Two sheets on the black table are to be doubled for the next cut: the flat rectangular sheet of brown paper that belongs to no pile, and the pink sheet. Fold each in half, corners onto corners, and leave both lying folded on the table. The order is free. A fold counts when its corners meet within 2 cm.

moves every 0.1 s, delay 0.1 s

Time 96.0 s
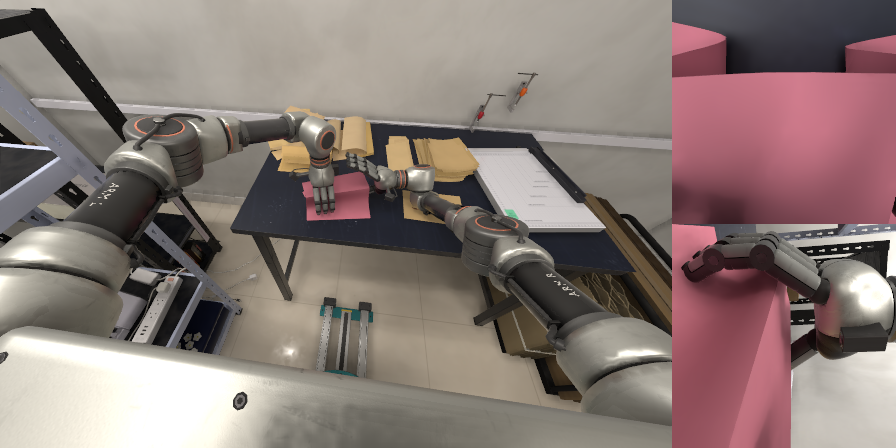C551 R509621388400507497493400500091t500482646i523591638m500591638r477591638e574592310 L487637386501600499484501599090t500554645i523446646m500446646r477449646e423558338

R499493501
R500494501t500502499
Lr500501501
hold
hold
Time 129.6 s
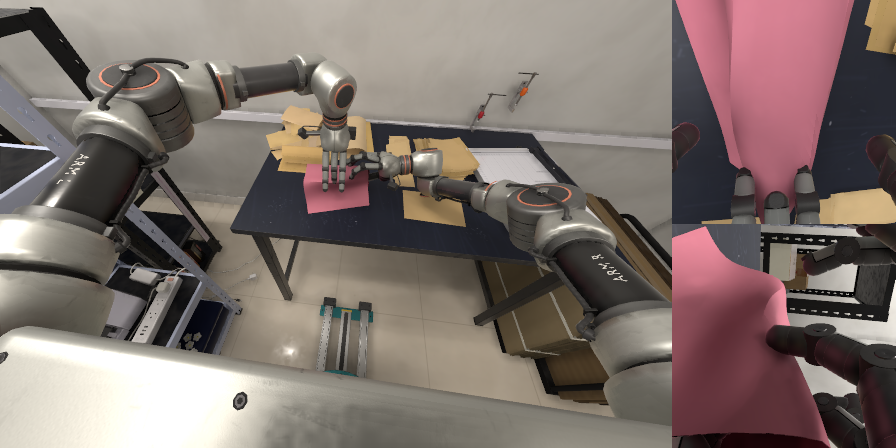C551 R511613391401516502484402488027t500496641i523499638m500541647r477502640e590576312 L498605392501598520507480598104t500562645i523397629m500440646r477399631e426539338

Lt500487501i500504504m500512501r500502502
Lt500470502i500512509r500510508
Lt500470502i500514511m500510500
Lt500475499i500516511r500514509
Lt500484497i500518510r500513508
Lt500491498i500512507m500501500r500512507
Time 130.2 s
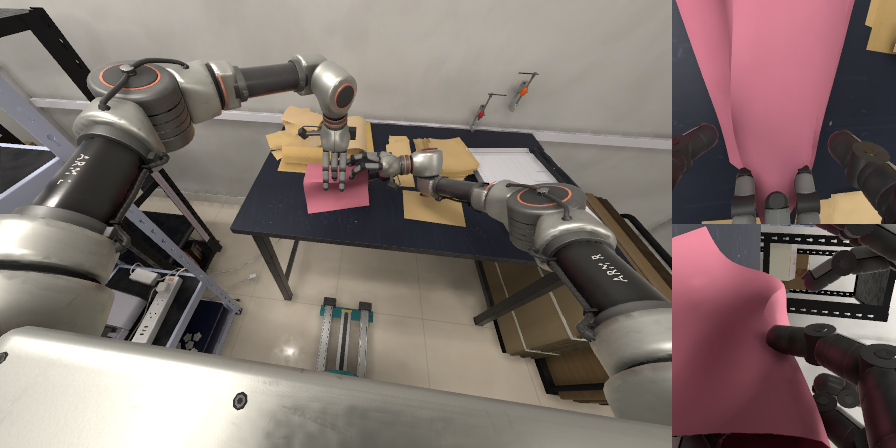C551 R511612391401516502484402488027t500496641i523499638m500541647r477502640e590576312 L498605392501598520507480598065t500535647i523410640m500452647r477410639e426539338

Lt500496499i500510504r500513506
Li500508503
Li500505502
Li500506502r500506502
Li500506501r500506501
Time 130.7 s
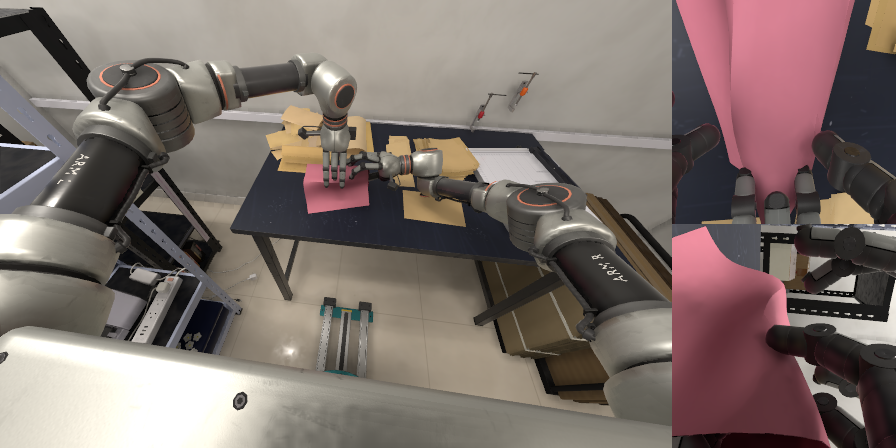C551 R511612391401516502484402488027t500496641i523499638m500541647r477502640e590576312 L498605391501598520507480598056t500526645i523428648m500452647r477427648e426539338

Li500504501r500506501
L498500500499499499500i500505500r500506501
L491499501495495495500i500505500r500507501
L484497503490492492500i500505500r500507501
L480496505488490490500i500507500r500506500
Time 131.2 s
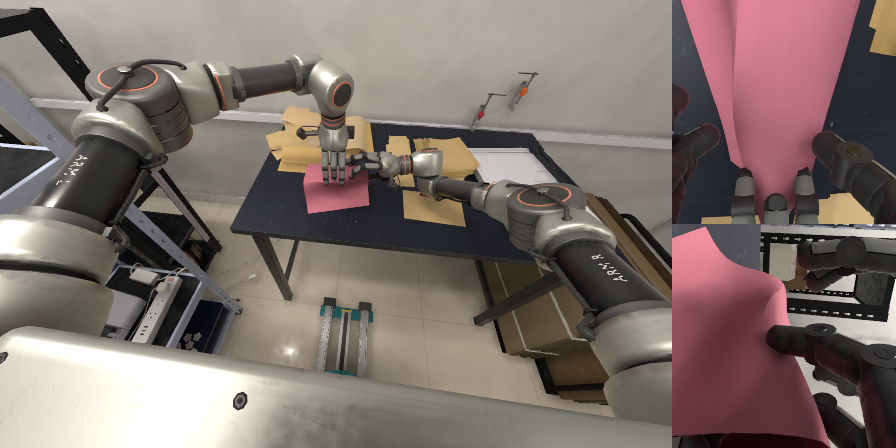C551 R511612391401516502484402488027t500496641i523499638m500541647r477502640e590576312 L497605392504598517504483598057t500527645i523436649m500452647r477436649e424540338

L481496505488489489500i500507500r500506500
L482497504488490490500i500507500r500506500
L482497504489490490500i500507500r500506500
L483498503488490490500i500507499r500506499
L483499503488490490500i500507499r500505499
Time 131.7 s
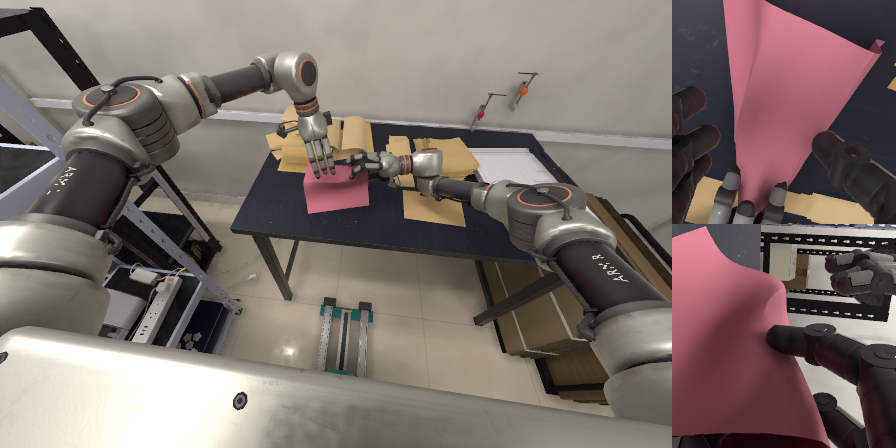C551 R511612391401516502484402488027t500496641i523499638m500541647r477502640e590576312 L486602394523597495481509598057t500527645i523447649m500452647r477447650e414548337

L484501503488490490500i500506499r500505499
L485502503488490490500i500506499r500506499
L486503503488490490500i500506498r500506498
L486503503489490490500i500505498r500506498
L487503502489490490500i500503499
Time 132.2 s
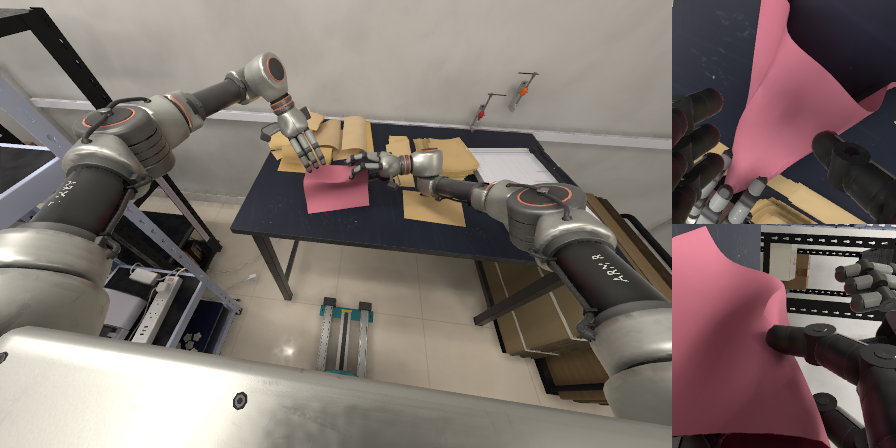C551 R511612391401516502484402488027t500496641i523499638m500541647r477502640e590576312 L479603395541589481469534589057t500527645i523456648m500452647r477455648e410554336

L488503502488490490500
L488504502488489490500r500501500
L489506502488490490500
L490509502488490490500
L491511501488490490500
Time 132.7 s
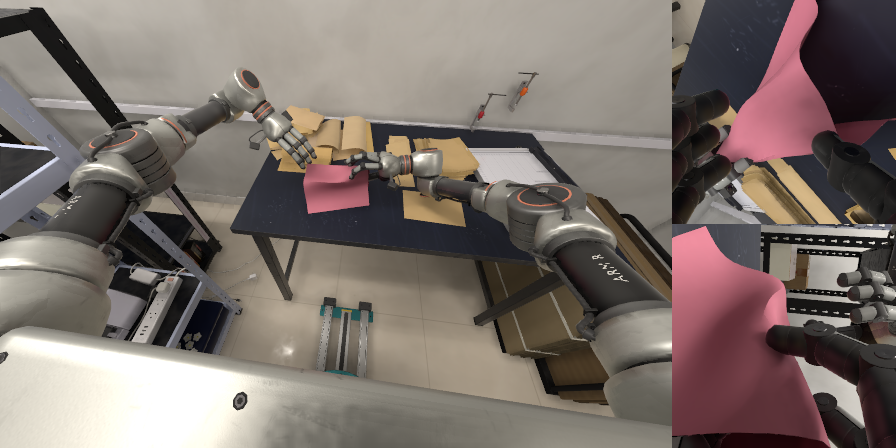C551 R511612391401516502484402488027t500496641i523499638m500541647r477502640e590576312 L472604396562574472461559571057t500527645i523459647m500452647r477459647e407563334

L491512501488490490500
L492512501488490490500
L493513501489490490500
L494512501489489490500
L494511500488489490500
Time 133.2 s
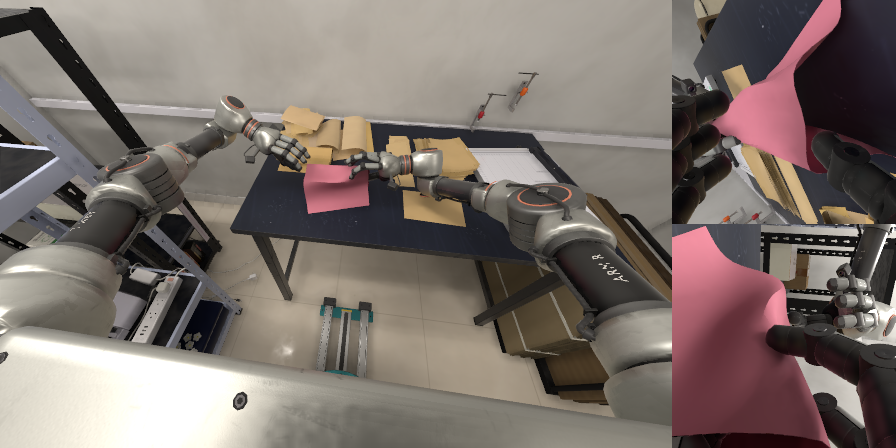C551 R511612391401516502484402488027t500496641i523499638m500541647r477502640e590576312 L468611397581552472463582545057t500527645i523459647m500452647r477459647e405576331

L494510500488490490500
L495510500488490490500
L497509500488490490500
L498508500489490489500
L499508499489490490500
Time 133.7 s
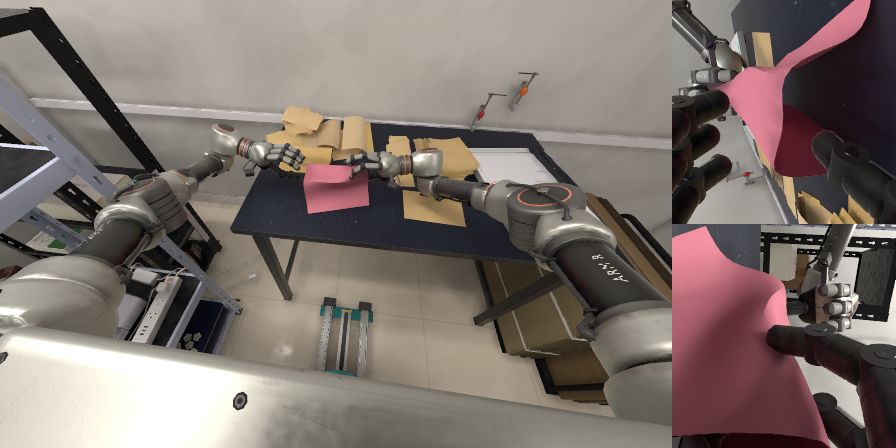C551 R511612391401516502484402488027t500496641i523499638m500541647r477502640e590576312 L465615397592532479473594520057t500527645i523459647m500452647r477459647e403584327

L499505499493494494500
L499502500498498498500
hold
hold
L511498498501500500500
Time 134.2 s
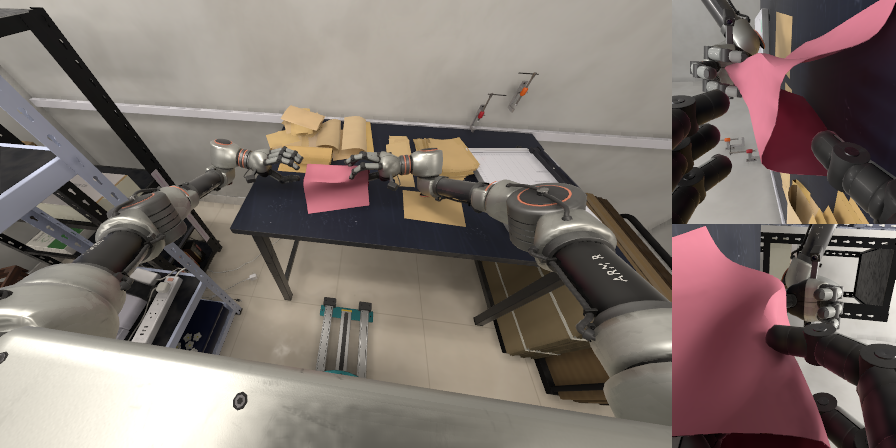C551 R511612391401516502484402488027t500496641i523499638m500541647r477502640e590576312 L465617397597521485480598508057t500527645i523459647m500452647r477459647e401590324

L521496497502500499500
L526496496502501499500
L528496496503501499500
L528495497503500499500
L526495497502500499500
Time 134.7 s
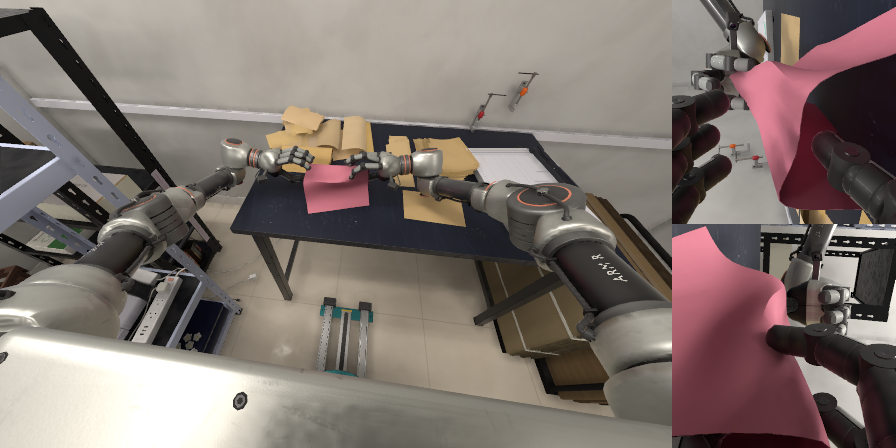C551 R511612391401516502484402488027t500496641i523499638m500541647r477502640e590576312 L477615395597520485482598512057t500527645i523459647m500452647r477459647e402591323

L523496497502500499500
L519497497502500499500
L514497498
L509498499
hold
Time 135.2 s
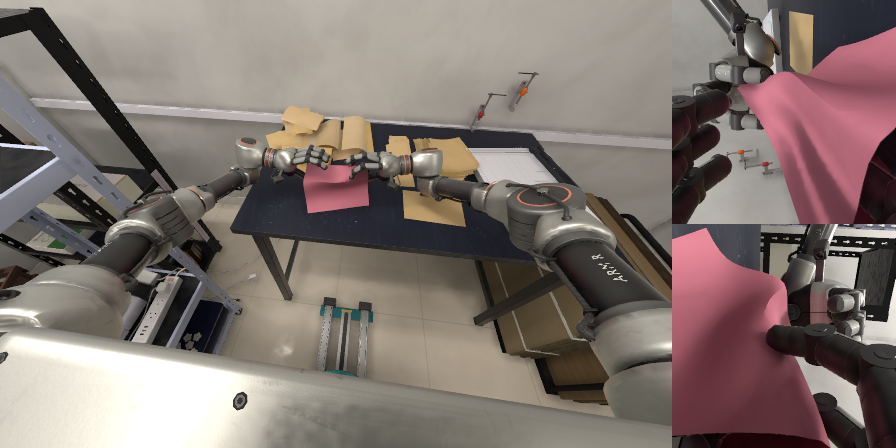C551 R511612391401516502484402488027t500497641i523500638m500541647r477502640e590576312 L488613394597519485483597515057t500527645i523459647m500452647r477459647e404592324

hold
L500500500
hold
Lt500490500i500510500m500507500r500508500
Lt500481499i500510502r500511501
Lt500481498i500518497r500518497
L501500500501501500500i500518496m500502500r500518496
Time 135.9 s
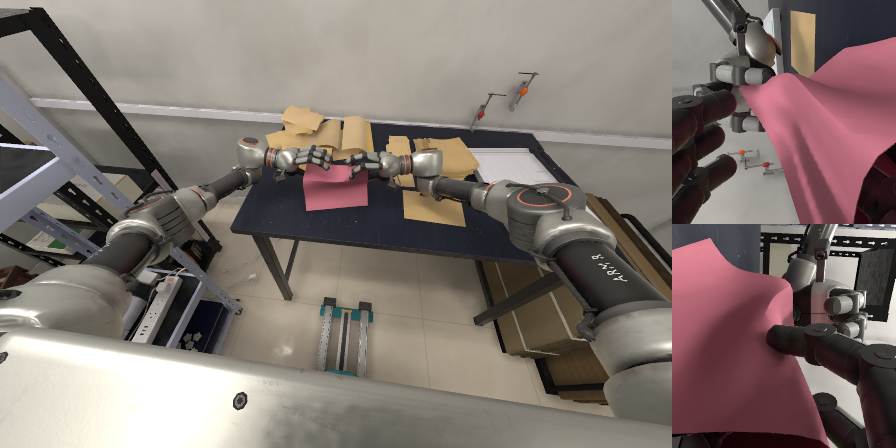C551 R511612391401516502484402488027t500497641i523500638m500541647r477502640e590576312 L489613394597519485483597515046t500520645i523465647m500457647r477465647e405592324

Li500518495r500518495
L501499500500500500500i500516495r500516495
L500499500i500515495r500515495
Li500514495r500514495
Li500513495r500512496
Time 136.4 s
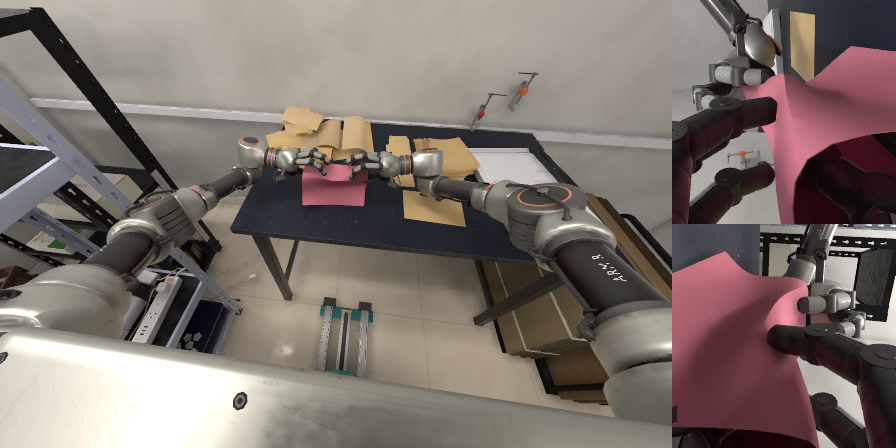C551 R511612391401516502484402488026t500497641i523500638m500541647r477502640e590576312 L489613394597519485483597515032t500509644i523492640m500459647r477492640e405592324

Li500513495r500512495
Li500513494r500512495
Lt500496499r500511495
Li500510495
hold
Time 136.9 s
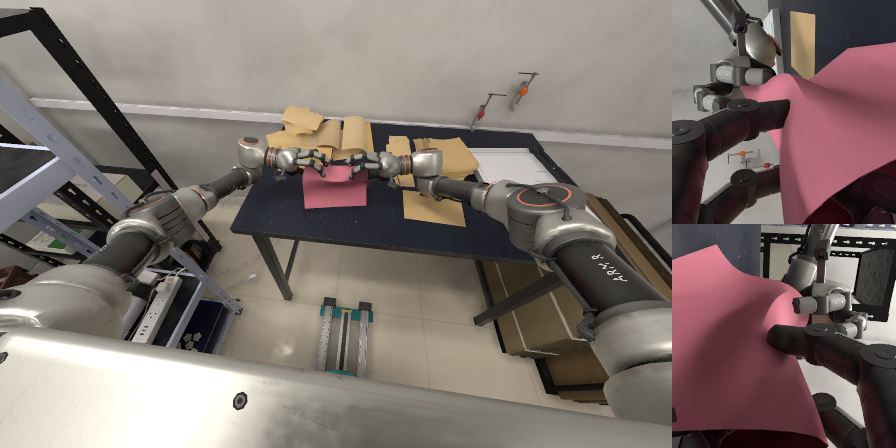C551 R511613391401516502484402488027t500497641i523500638m500541647r477501639e590576312 L489613394597519485483597515035t500512645i523498640m500459647r477500638e405592324

hold
R501500500
R502500500 L498500500
R503500500 L497500500
R504500500 L496500500
R505500500 L495500500
R505500500 L495500501
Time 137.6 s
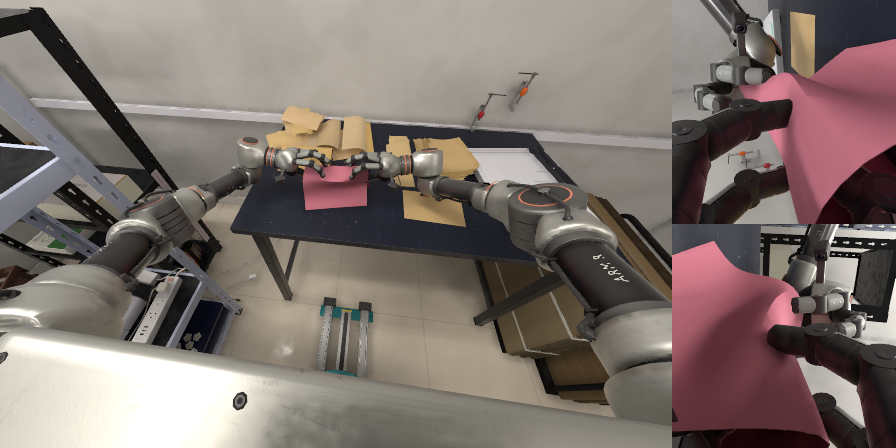C551 R511612391401516502484402488027t500497641i523500638m500541647r477502640e590576312 L488613393597519485483597515037t500513646i523499640m500459647r477501638e404592324

R505500501
R505500501 L496500501
hold
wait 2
Lt500481490i500510492r500509493
hold
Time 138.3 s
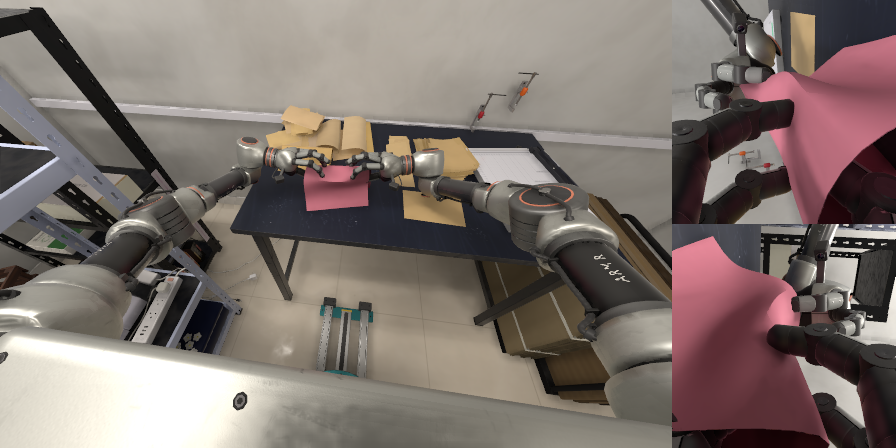C551 R512612391401516502484402488027t500497641i523500638m500541647r477502640e591576312 L488613394597519485483597515037t500513646i523499640m500459647r477501638e404592324

Li500511492
hold
L496500501i500512492r500507495
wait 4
Lt500518500i500483507m500484499r500484508
Lt500523503m500489501
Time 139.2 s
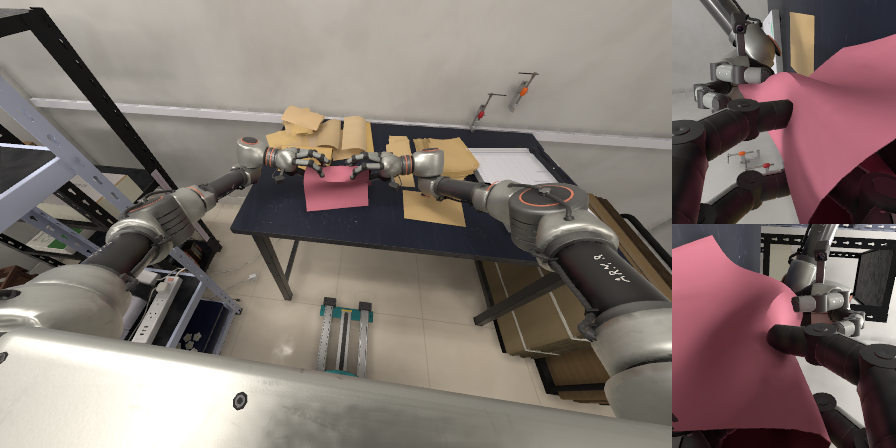C551 R511612391401516502484402488027t500497641i523500638m500541647r477502640e590576312 L488613394597519484483597515035t500511645i523498639m500458647r477502636e405592324

Lt500529505i500483506m500491501r500484507
Lt500527502i500482505m500495501r500482506
Lt500522501i500482503m500494501r500482505
Lt500518500i500481503m500494500r500482504
Lt500513500i500481501m500494500r500481502
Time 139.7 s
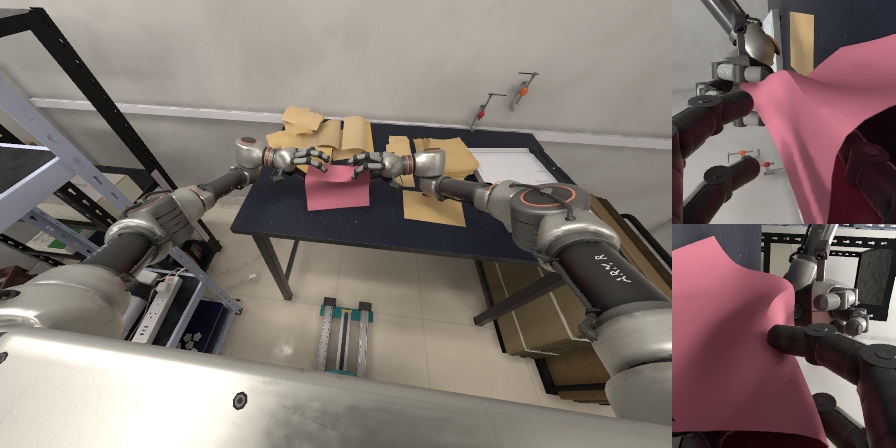C551 R513612391401516502484402488027t500497641i523500638m500541647r477501640e591576312 L487613394597519485483597515084t500545648i523470649m500443648r477475648e404592324

Lt500511500i500481500m500494500r500481501
Lt500509500i500481499m500494500r500481500
Lt500509500i500481497m500494500r500482499
Lt500509499i500481496m500494499r500485499
Lt500509499i500484496m500494499r500489499
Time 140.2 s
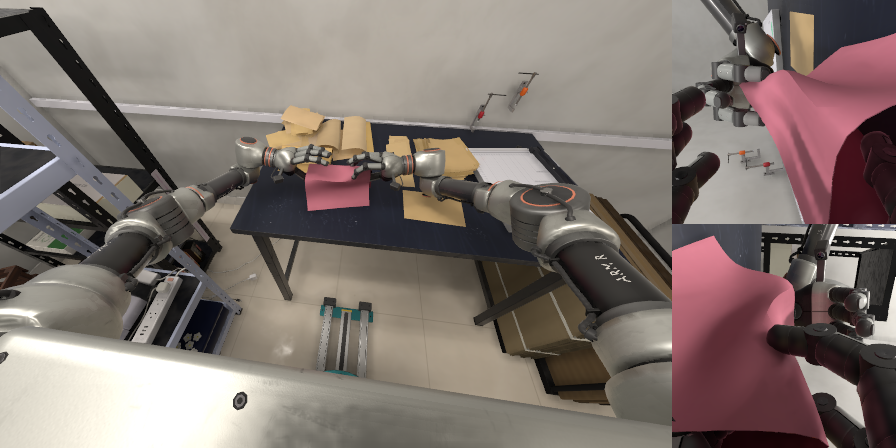C551 R512612391401516502484402488027t500497641i523500638m500541647r477501640e591576312 L487613394597519485483597515109t500560648i523442648m500433648r477448649e404592324

L498500500t500509498i500488497m500494499r500492500
L488500501t500508498i500492498m500495499r500493500
L476500503499500500500t500508497i500493499r500494500
L468501505495499500500t500507498i500494499r500493499
L466502505491499501500i500494499r500493499
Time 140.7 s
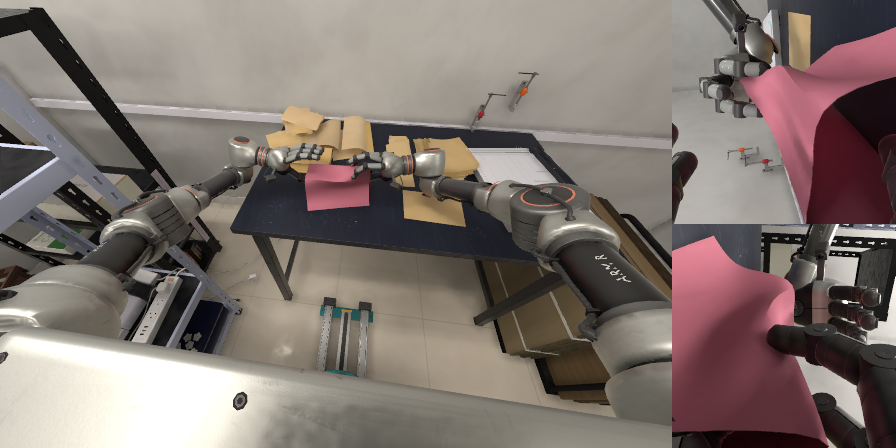C551 R512612391401516502484402488027t500497641i523500638m500541647r477501640e591576312 L480613395597519485483598514126t500571646i523424644m500426647r477435648e402591323

L469502504486498502500i500494498r500493499
L475502504483498502500i500494498r500494499
L484504502482498502500i500494497
L492504501481497502500i500495498
L496504501481497502500
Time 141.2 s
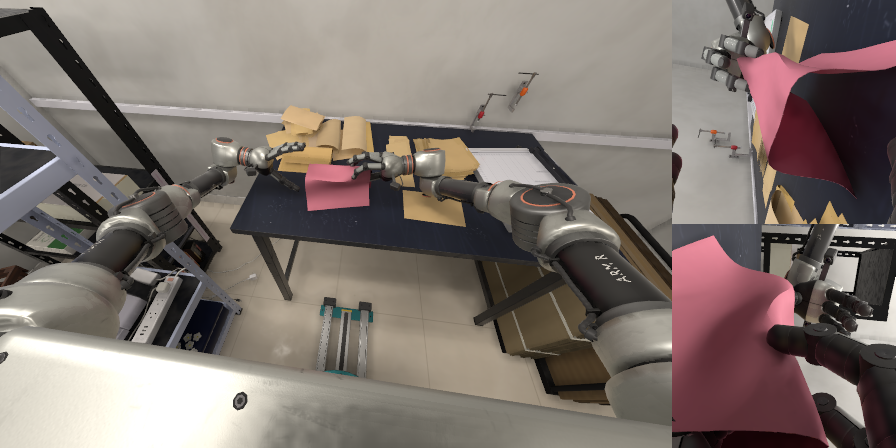C551 R512612391401516502484402488027t500497641i523500638m500541647r477501640e591576312 L466614397597518483480597484126t500576645i523416641m500426647r477426647e402589324

L499504501481498502500
L501504501481498502500
L501505501482497502500
L500505500482497502500
L500505500482497502500
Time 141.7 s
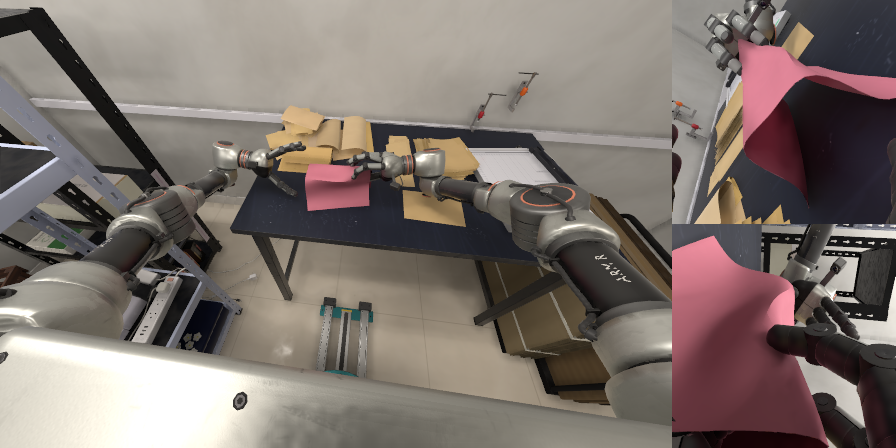C551 R512612391401516502484402488027t500497641i523500638m500541647r477501640e591576312 L466617397597515483478583449126t500576645i523413640m500426647r477426647e406590325

L500505500482497502500
L500505500481497502500
L500505500481497502500
L500506500482497502500
L501506501482498502500
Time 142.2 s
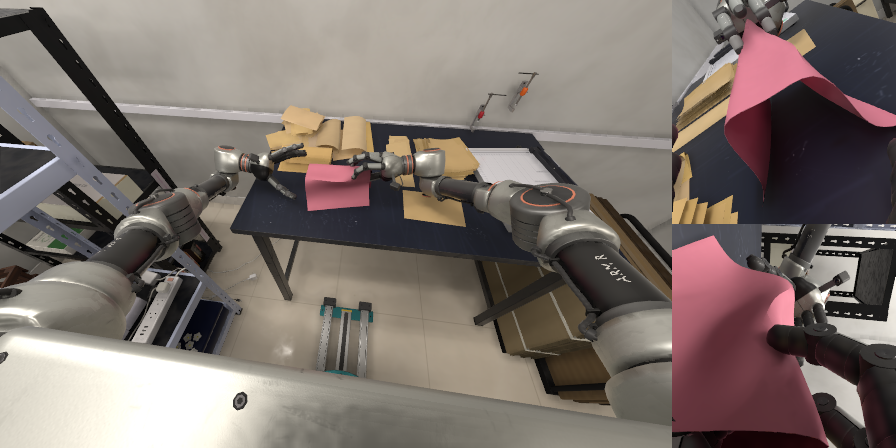C551 R512612391401516502484402488027t500497641i523500638m500541647r477501640e591576312 L466620397598513483478559422126t500576645i523413640m500426647r477426647e408591326

L500505501481497502500
L501505500481497502500
L499506500482497502500
L500506500482497502500
L500506500483498501500e510502501
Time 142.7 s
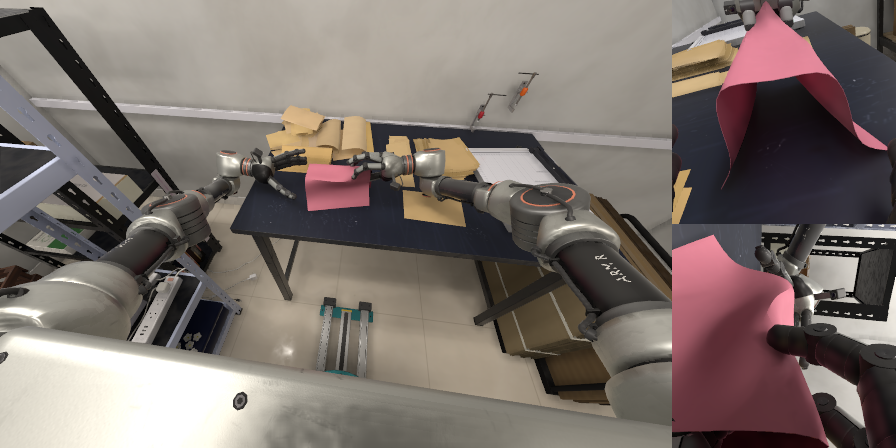C551 R512612391401516502484402488027t500497641i523500638m500541647r477501640e591576312 L466623398598511484482523404126t500576645i523413640m500426647r477426647e414593326

L501504500490499501500e508501501
L500500501497499501500e502500500
L500500500e500500500
Le500500500
Le500500500
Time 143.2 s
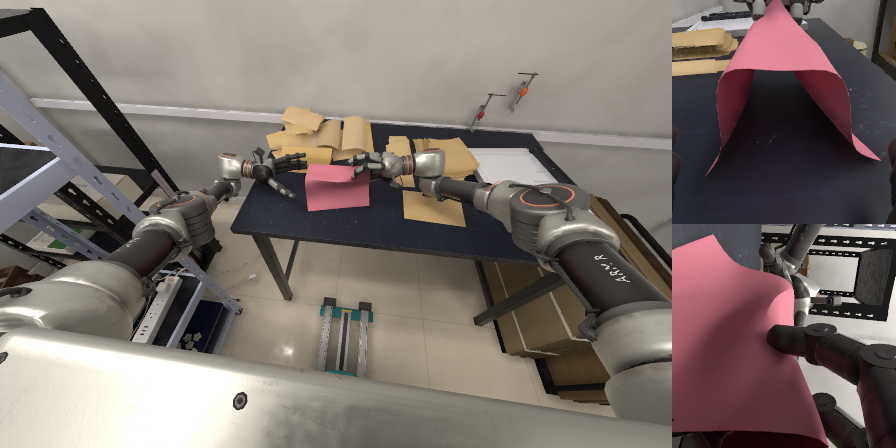C551 R512613391401516502484402488027t500497641i523500638m500541647r477501640e591576312 L466624398598511484483514402126t500576645i523413640m500426647r477426647e416593326

Le500500500
Le500500500
Le500500500
L507500499
L520501498
L529501497
L534501496
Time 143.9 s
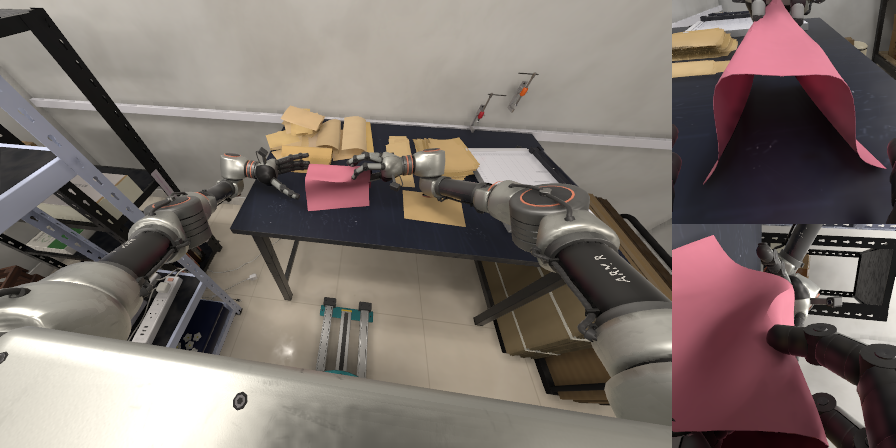C551 R513613391401516502484402488027t500497641i523500638m500541647r477501640e591576312 L472624397598511484483514402126t500576645i523413640m500426647r477426647e413594325

L532501496500500499500
L528501497
L524502497
L518503498500500500500
L511503499
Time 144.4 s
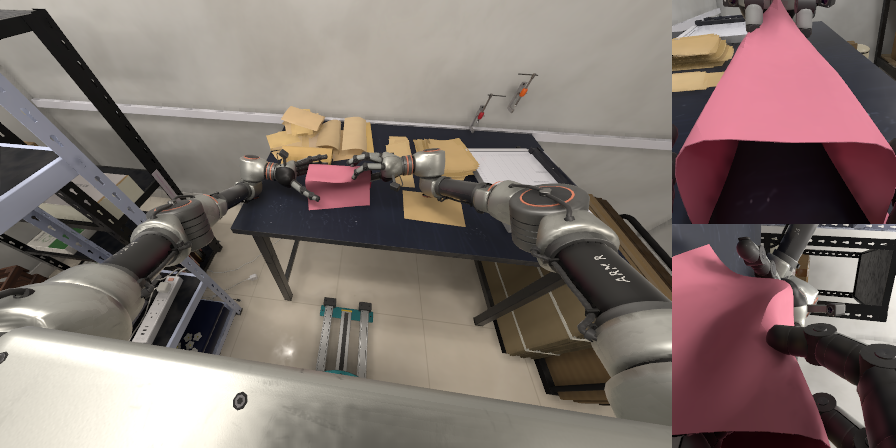C551 R513612391401516502484402488027t500497641i523500638m500541647r477501640e591576313 L486624396598510484483514403126t500576645i523413640m500426647r477426647e414596326

hold
hold
hold
Lt500502497m500503500
L503503500t500495502m500517505
Lt500478507m500520505
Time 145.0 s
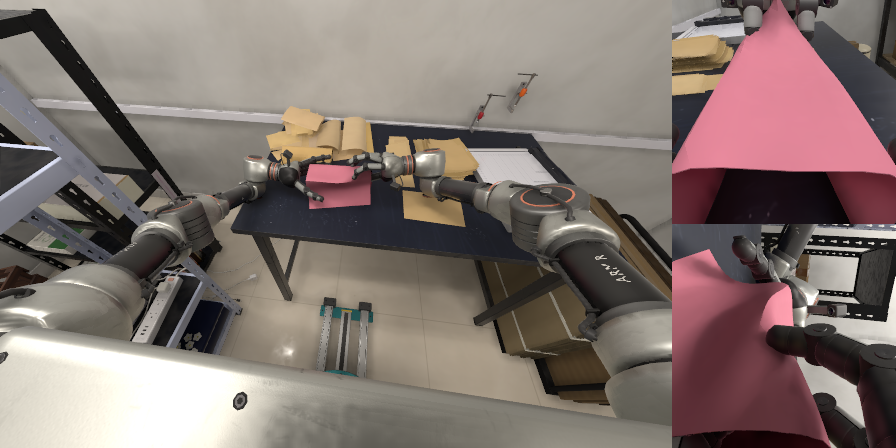C551 R513612391401516502484402488027t500496641i523500638m500541647r477501639e591576313 L488624395598510484483515403126t500576644i523413640m500428647r477426647e415596325

Lt500476507m500520504
Lm500520502
Lt500487502m500519501
Lt500490501m500516500
Lt500490500m500512499
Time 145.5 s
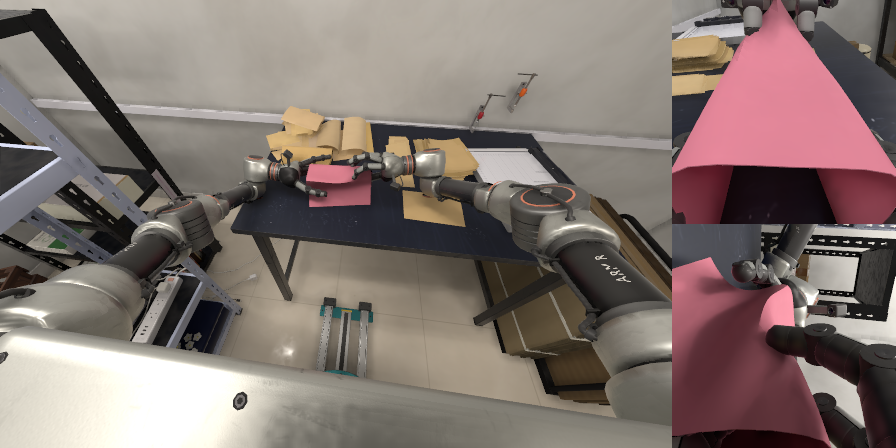C551 R513612391401516503484402488027t500496641i523499638m500541647r477501639e591576313 L488624395598510484483515403076t500552651i523413640m500459652r477426647e415596325

Lt500491500m500509498
Lt500491499m500508498
Lt500491499m500507498
Lt500491498m500507497
Lt500488497m500507497
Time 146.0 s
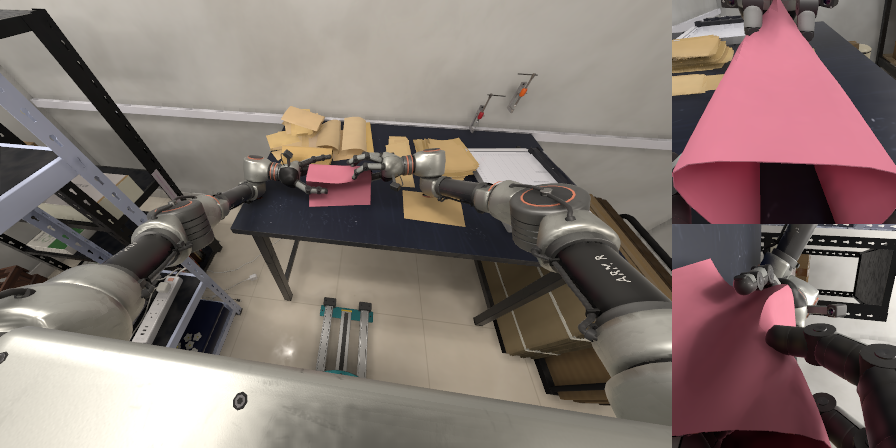C551 R513612391401516502484402488027t500496641i523499638m500541647r477501639e591576313 L488624395598510485483515403051t500540650i523413640m500471649r477426647e415596325

Lt500488496m500506497
Lt500488495
hold
hold
hold
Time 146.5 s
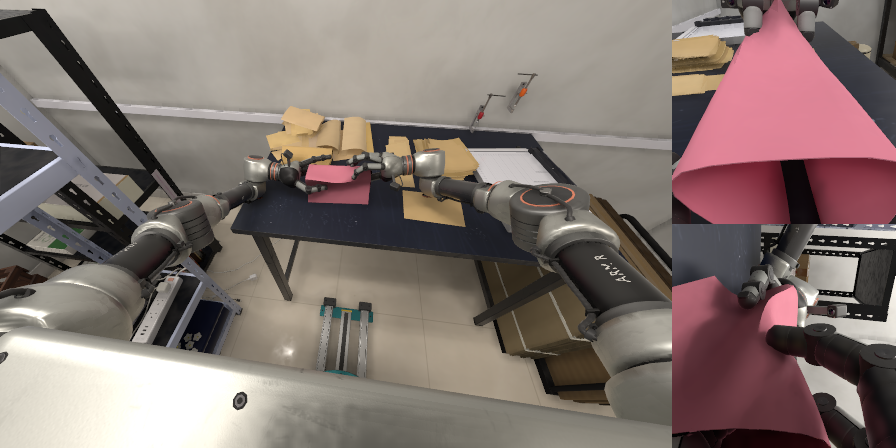C551 R512612391401516502484402488027t500496641i523499638m500541647r477501639e591576313 L488624395598510484483515403033t500527646i523413640m500476647r477426647e415596325

hold
hold
Lt500485500m500509501
Lt500483500
Lm500509501
Lm500512499
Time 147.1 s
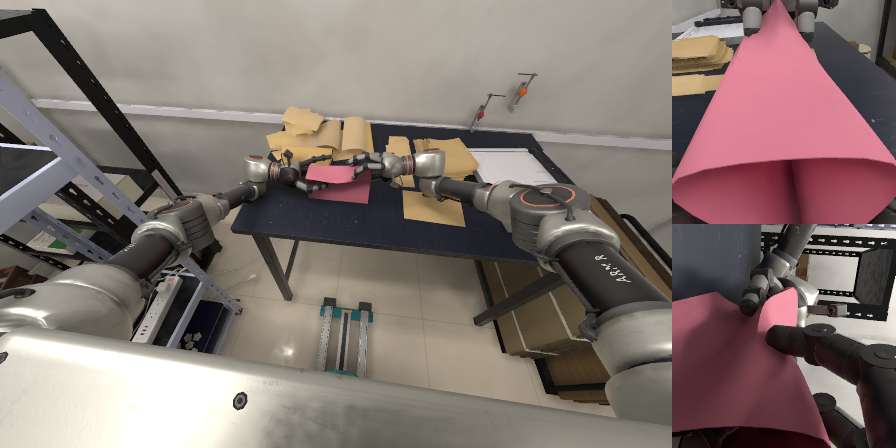C551 R513612391401516503484402488027t500496641i523499638m500541647r477501639e591576313 L488624395598510484483515403020t500518646i523413640m500480648r477426647e415596325

Lm500512498
hold
hold
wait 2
Rt500481504i500513507r500512506
hold
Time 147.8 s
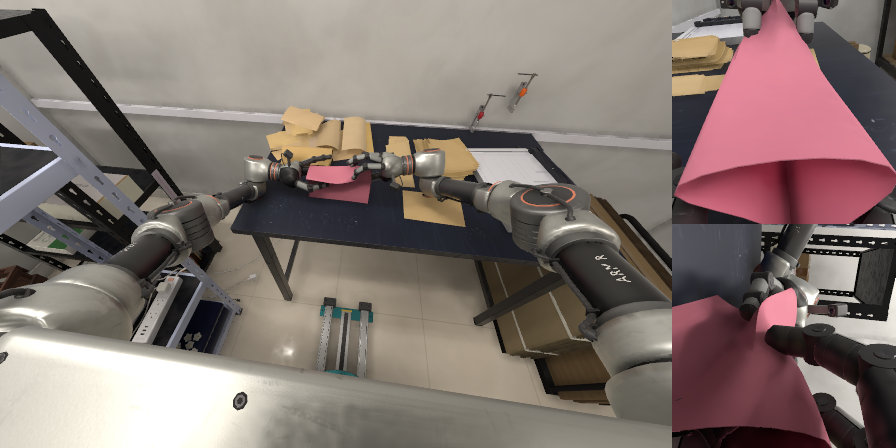C551 R512612391401516503484402488029t500494642i523500639m500541647r477502640e591576313 L488624395598510484483515403011t500514647i523413640m500485649r477426647e415596325

Rt500483503i500512506r500511506
Ri500508504r500507503
Rr500503502
hold
hold
hold
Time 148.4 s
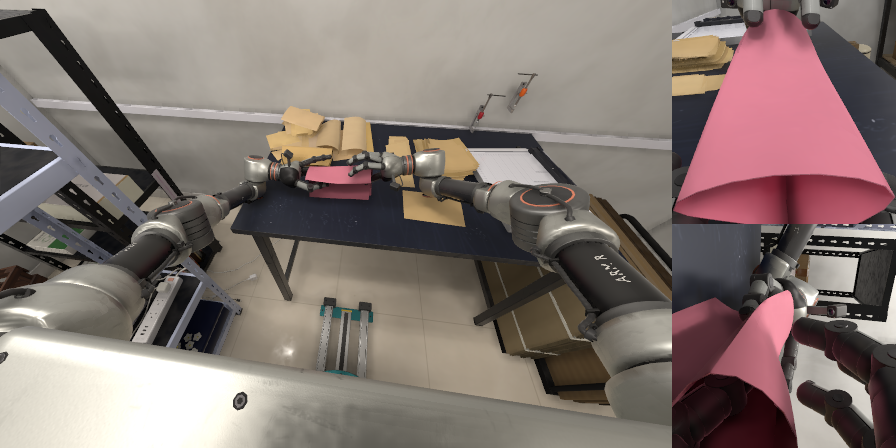C551 R512612391401516502484402488046t500478645i523514646m500541647r477515647e591576313 L488624395598510484483515403010t500514647i523413640m500486648r477426647e415596325

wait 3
R500503503
hold
R500502502
hold
hold
R495500502
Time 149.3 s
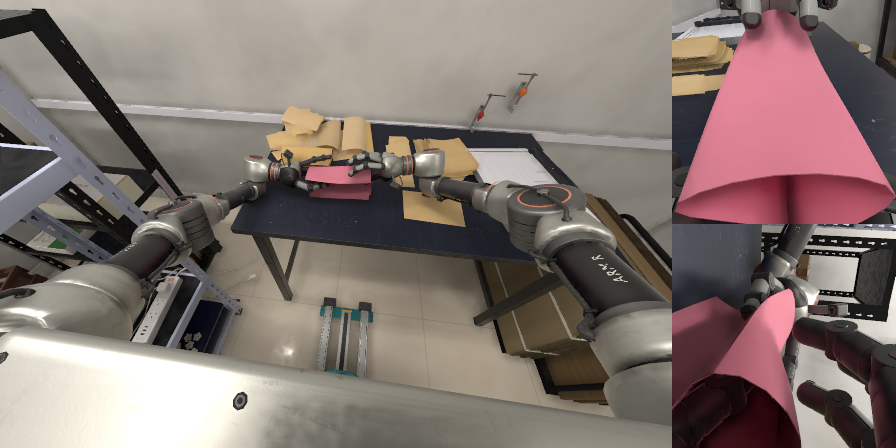C551 R513613392401516502484402488046t500478645i523514646m500541647r477514647e590576313 L488624395598510484483515403010t500514647i523413640m500486648r477426647e415596325

R491499502
R490499503
R491498503
R493498503
R495499502
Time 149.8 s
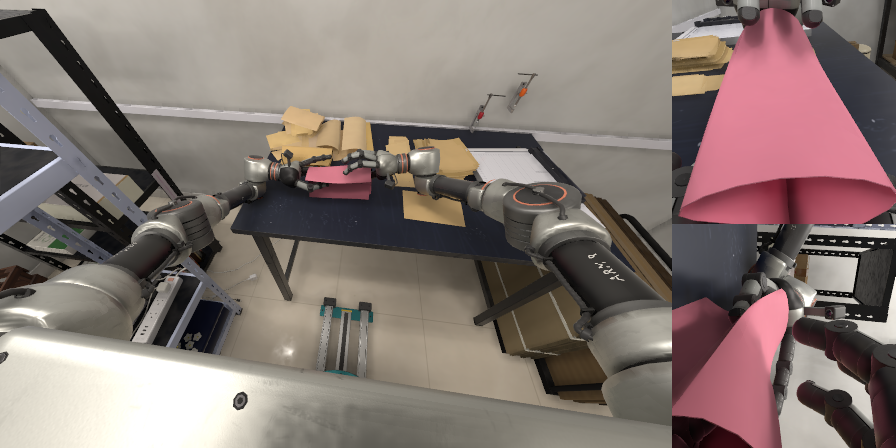C551 R508611392401516502484402488046t500477645i523514646m500541647r477514647e588576313 L488624395598510484483515403009t500514647i523413640m500486648r477426647e415596325

hold
hold
hold
Rt500510500i500483493r500483493
hold
Ri500483492r500483492
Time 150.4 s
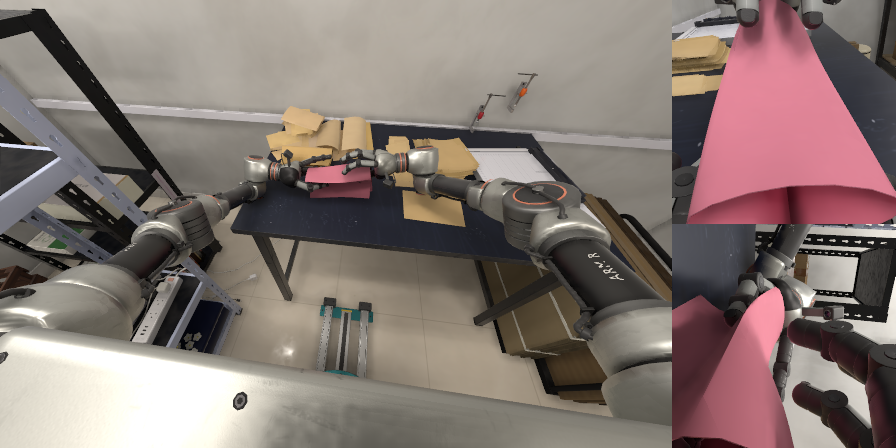C551 R507611392401516502484402488044t500480645i523507644m500541647r477507644e588575314 L488624395598510484483515403009t500514647i523413640m500486648r477426647e415596325

Ri500489493r500489493
Ri500492494r500492494
Ri500493494r500493494
R500502502i500495494r500494494
Rr500494494
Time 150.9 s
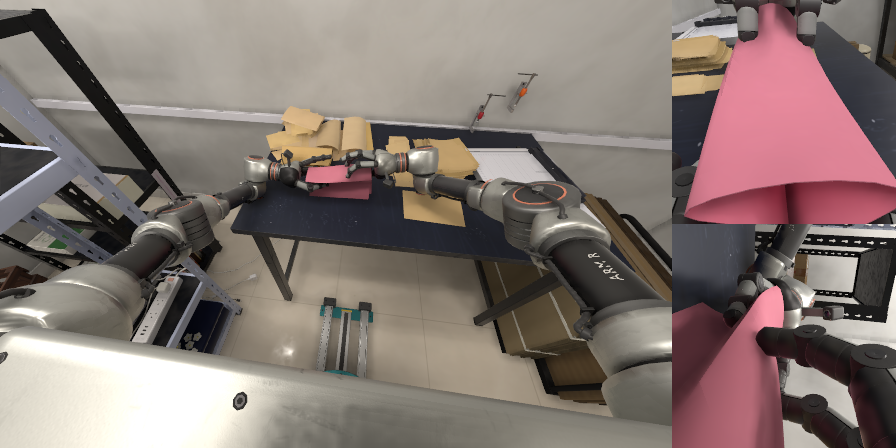C551 R507611392401516502484402488038t500485645i523494636m500541647r477496637e588575314 L488624395598510484483515403008t500513646i523413640m500487648r477426647e415596325

Ri500495494r500494494
Rr500495494
hold
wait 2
Rt500498499i500514508m500503500r500513508
Ri500516509r500515509
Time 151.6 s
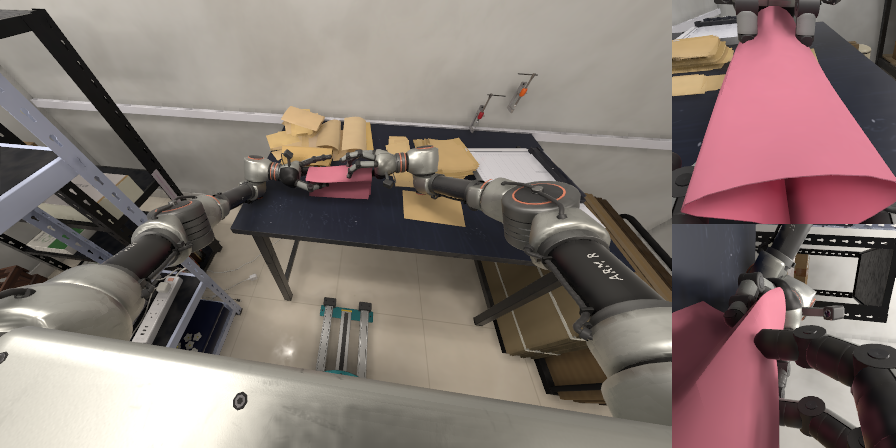C551 R507611392401516502484402488039t500484645i523495634m500541647r477494634e588576314 L488624395598510484483515403009t500513646i523413640m500487648r477426647e415596325

Ri500516509m500503500r500516509
Rt500499500i500517507r500517507
Ri500517505r500517506
Ri500516504r500517504
Ri500515502r500515502
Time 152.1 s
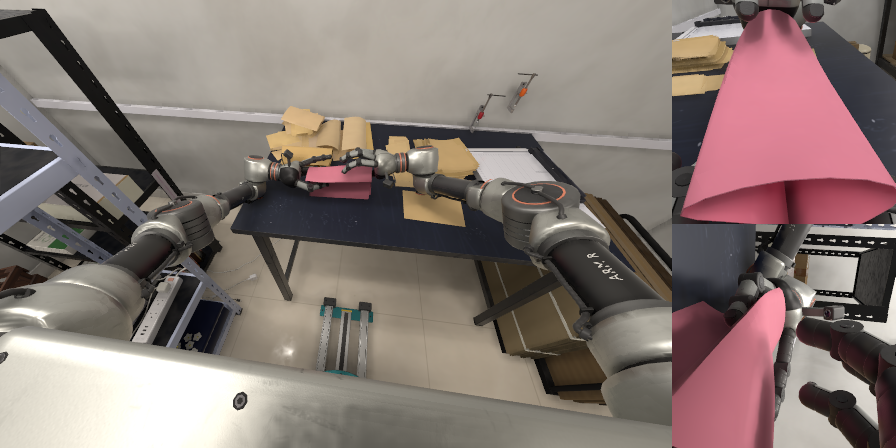C551 R507611392401516502484402488044t500482645i523519646m500544647r477518646e588576314 L488624395598510484483515403008t500513646i523413640m500487648r477426647e415596325

Ri500514501r500514501
Ri500513500r500514500
Ri500511499r500512500
hold
hold
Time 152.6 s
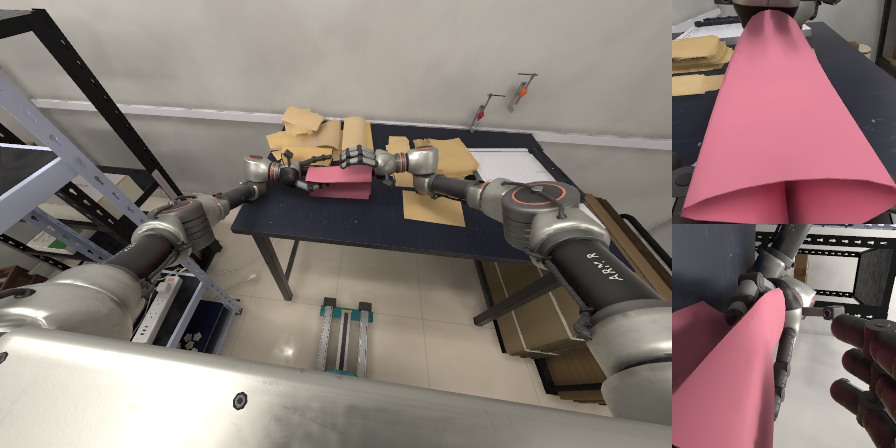C551 R507611392401516502484402488044t500482645i523538647m500544647r477538647e588576314 L488624395598510484483515403008t500513646i523413640m500487648r477426647e415596325

R510502501i500502500
R521503501
R529504500
R534505500
R536504500
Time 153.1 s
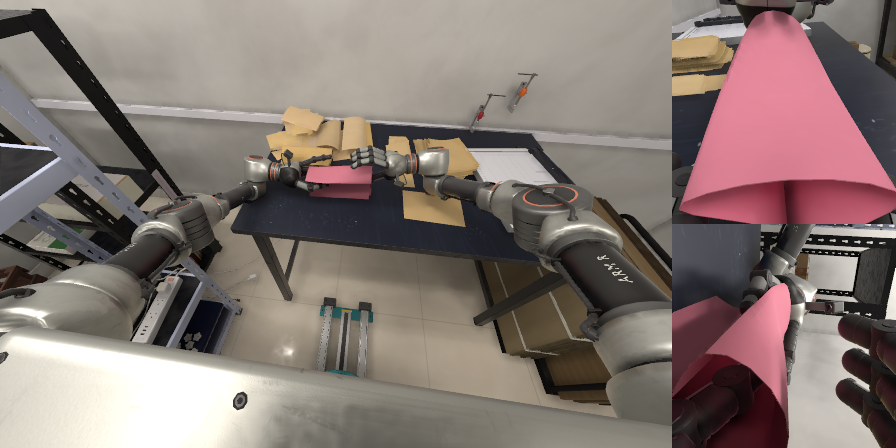C551 R519612391401516503484402488044t500482645i523541647m500544647r477541647e593576312 L488624395598510484483515403008t500513646i523413640m500487648r477426647e415596325

R536502499
R530502499
R522502500
R512501501
hold
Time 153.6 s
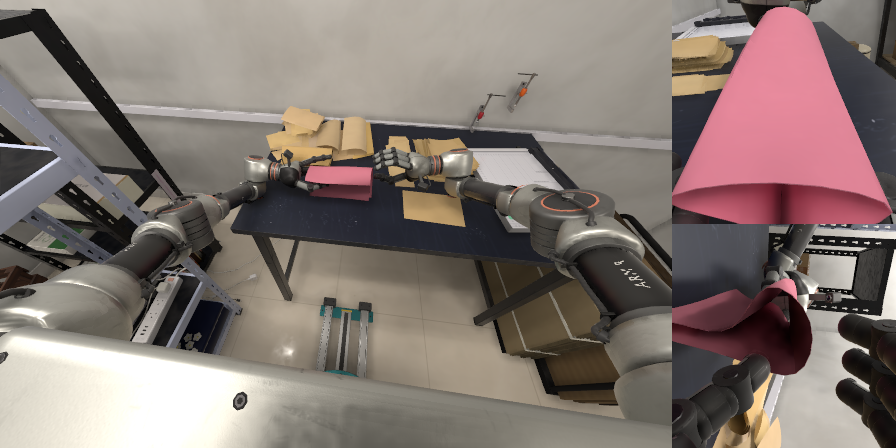C551 R533612390401516503484402488044t500482645i523541647m500544647r477541647e599576309 L488624395598510484483515403009t500513646i523413640m500487648r477426647e415596325

hold
hold
R500502502
R500501502501500499500t500485500i500491500m500488500r500491500
R502494502504497494500t500479500i500497500m500493500r500497500
R505487502507493490500t500475500i500504500m500501500r500504500
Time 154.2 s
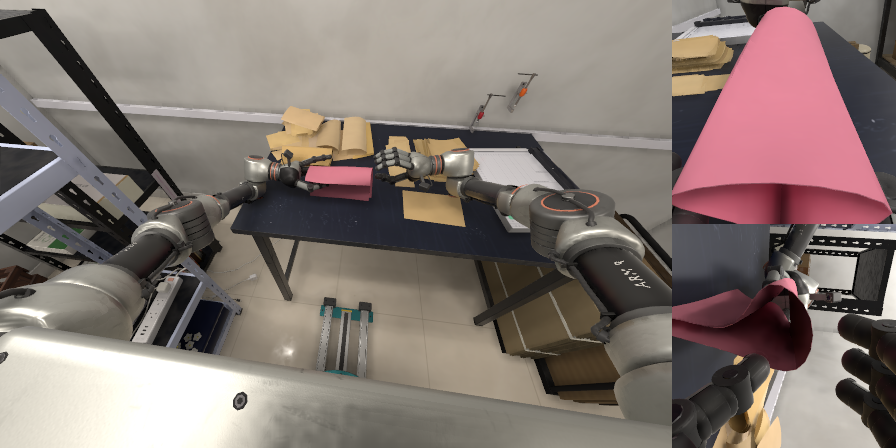C551 R533612390401517502483402487045t500480645i523539647m500542647r477539647e599576309 L488624395598510484483515403009t500513646i523413640m500487648r477426647e415596325

R504484502509491488500t500477500i500512500m500511500r500512500
R502485501509491487500t500479500i500516500m500516500r500516500
R501485502509491487500
R501487502509491487500t500491499
R500488502509491487500
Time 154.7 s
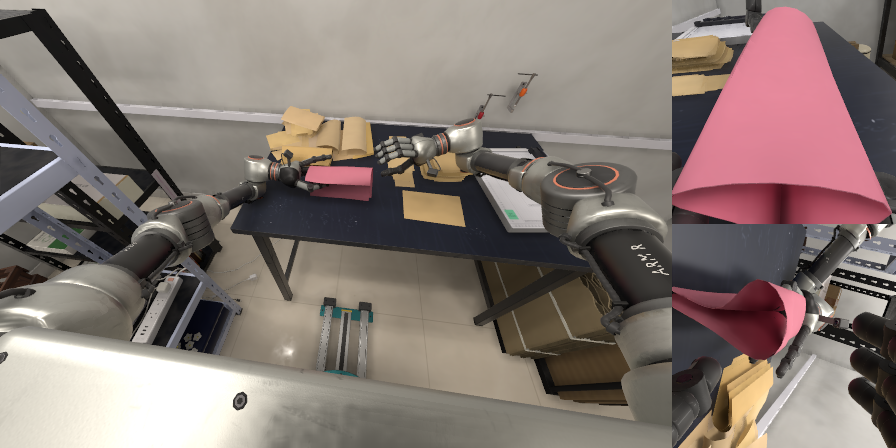C551 R535604390408538493466412468085t500449646i523551647m500551647r477551647e597564313 L488624395598510484483515403009t500513646i523413640m500487648r477426647e415596325

R498488502509491487500
R496488502509491487500e490480506
R495488501509491487500e492482505
R493488500509491487500
R491489501509491487500
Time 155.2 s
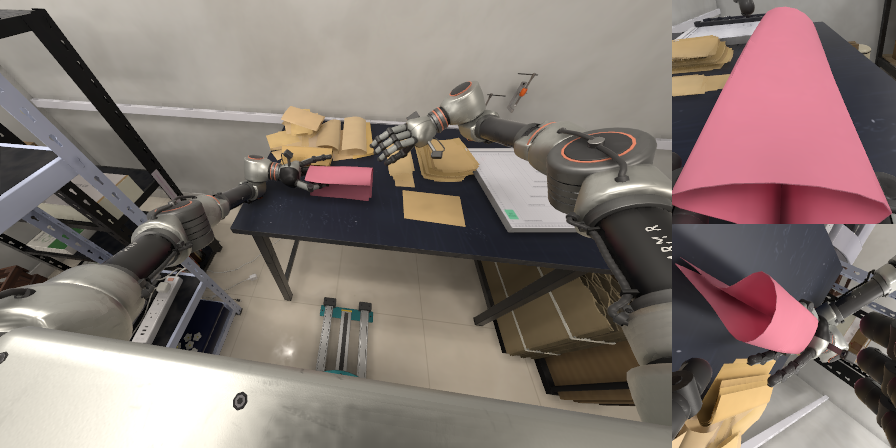C551 R534595390424564487452432444091t500445645i523553647m500553647r477553647e592549316 L488623395598510484483515403009t500513646i523413640m500487648r477426647e414596326

R488490501509491487500
R486491500509491487500
R486494500509491487500e488482502
R485496501509491487500e486485502
R483498500509492487500
